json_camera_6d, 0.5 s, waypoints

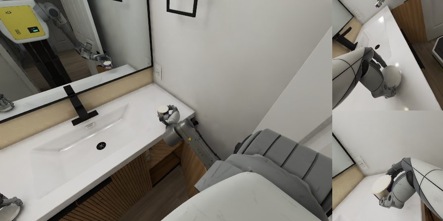R -11 7 822, -57 -19 80, 74 -55 40, 61, tips 12 12 134, 26 90 135, 7 88 134, -11 47 60. L -611 394 524, 0 71 70, -60 56 -57, 39, tips 12 -13 134, 16 -88 135, 7 -48 67, -11 -46 60. Camera 1102, 0 -72 -70
{"right": {"position": [-0.011, 0.007, 0.822], "rotation": [-0.365, -0.816, -0.448, 0.737, -0.548, 0.397], "gripper": 0.061, "thumb": [0.012, 0.012, 0.134], "index": [0.026, 0.090, 0.135], "middle": [0.007, 0.088, 0.134], "ring": [-0.011, 0.047, 0.060]}, "left": {"position": [-0.611, 0.394, 0.524], "rotation": [0.802, 0.417, -0.426, -0.597, 0.564, -0.571], "gripper": 0.039, "thumb": [0.012, -0.013, 0.134], "index": [0.016, -0.088, 0.135], "middle": [0.007, -0.048, 0.067], "ring": [-0.011, -0.046, 0.060]}}

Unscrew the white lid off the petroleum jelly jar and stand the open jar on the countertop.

{"right": {"position": [-0.011, 0.007, 0.822], "rotation": [-0.365, -0.816, -0.449, 0.737, -0.548, 0.397], "gripper": 0.046, "thumb": [0.015, 0.052, 0.124], "index": [0.024, 0.070, 0.133], "middle": [0.006, 0.071, 0.131], "ring": [-0.011, 0.047, 0.060]}, "left": {"position": [-0.611, 0.399, 0.529], "rotation": [0.802, 0.418, -0.426, -0.597, 0.563, -0.571], "gripper": 0.024, "thumb": [0.013, -0.033, 0.131], "index": [0.018, -0.067, 0.132], "middle": [0.007, -0.048, 0.068], "ring": [-0.011, -0.046, 0.060]}}
